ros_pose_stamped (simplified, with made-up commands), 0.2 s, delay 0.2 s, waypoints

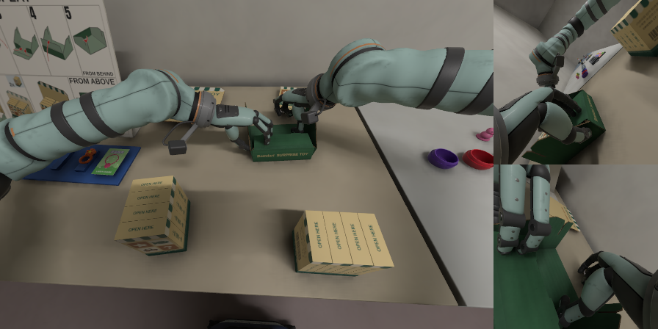R 660 -72 25, 7 7 -99, 83 55 10, 33, tips 17 7 91, 13 68 91, 6 37 63. L 571 2 43, 6 -41 -91, -15 90 -41, 32, tips 13 -18 105, 18 -61 106, 3 -63 106. Base. Head 3 29. Camera 298 5 325, 60 4 -80, 4 -100 -2
right_pose: {position: {x: 0.6603, y: -0.0719, z: 0.0245}, orientation: {x: 0.471, y: 0.881, z: 0.049, w: 0.014}}
right_gripper: {position: 0.0327}
right_thumb: {thumb_x: 0.0166, thumb_y: 0.0073, thumb_z: 0.0912}
right_index: {index_x: 0.0131, index_y: 0.0685, index_z: 0.0912}
right_middle: {middle_x: 0.0055, middle_y: 0.0366, middle_z: 0.0627}
left_pose: {position: {x: 0.5714, y: 0.0023, z: 0.0430}, orientation: {x: -0.082, y: 0.974, z: -0.209, w: 0.015}}
left_gripper: {position: 0.0319}
left_thumb: {thumb_x: 0.0129, thumb_y: -0.0175, thumb_z: 0.1048}
left_index: {index_x: 0.0177, index_y: -0.0606, index_z: 0.1057}
left_middle: {middle_x: 0.0033, middle_y: -0.0634, middle_z: 0.1057}
base: {forward: 0.0000, left: 0.0000, turn_left: 0.000}
head: {pan: 0.049, tilt: 0.498}

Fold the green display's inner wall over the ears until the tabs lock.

right_pose: {position: {x: 0.6670, y: -0.1011, z: 0.0904}, orientation: {x: 0.408, y: 0.904, z: 0.118, w: 0.052}}
right_gripper: {position: 0.0302}
right_thumb: {thumb_x: 0.0134, thumb_y: 0.0098, thumb_z: 0.0906}
right_index: {index_x: 0.0134, index_y: 0.0689, index_z: 0.0908}
right_middle: {middle_x: 0.0055, middle_y: 0.0367, middle_z: 0.0627}
left_pose: {position: {x: 0.5694, y: 0.0020, z: 0.0413}, orientation: {x: -0.083, y: 0.977, z: -0.198, w: 0.016}}
left_gripper: {position: 0.0285}
left_thumb: {thumb_x: 0.0124, thumb_y: -0.0194, thumb_z: 0.1047}
left_index: {index_x: 0.0177, index_y: -0.0608, index_z: 0.1057}
left_middle: {middle_x: 0.0035, middle_y: -0.0599, middle_z: 0.1048}
base: {forward: -0.0001, left: -0.0002, turn_left: 0.000}
head: {pan: 0.056, tilt: 0.499}
